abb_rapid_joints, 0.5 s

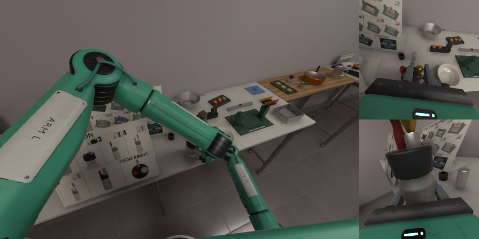R joints 5 12 -6 93 -89 67 -80, 556 -97 69, 30 94 -14, 95 -30 0, 69. L joints 102 -12 -120 100 -131 86 130, 556 -133 218, 81 9 -58, 11 -99 0, 27. Torso joints 771. Base. Camera 136 -10 705, 71 -7 -70, -10 -100 0
T_ROB_R: MoveAbsJ [4.8,11.9,-6.1,92.5,-89.2,67.2,-80.3], vmax, fine, tool0;
T_ROB_R: g_MoveTo 68.7;
T_ROB_L: MoveAbsJ [102.5,-11.9,-120.3,100.1,-130.9,86.4,130.0], vmax, fine, tool0;
T_ROB_L: g_MoveTo 26.6;
Set_torso [770.9];
Set_base [0.0,0.0,0.0];

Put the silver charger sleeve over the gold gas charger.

T_ROB_R: MoveAbsJ [4.9,11.9,-6.1,92.5,-89.3,67.2,-80.1], vmax, fine, tool0;
T_ROB_R: g_MoveTo 57.6;
T_ROB_L: MoveAbsJ [106.6,-7.4,-113.1,102.5,-121.7,84.8,123.5], vmax, fine, tool0;
T_ROB_L: g_MoveTo 41.1;
Set_torso [769.7];
Set_base [0.0,-0.1,0.0];
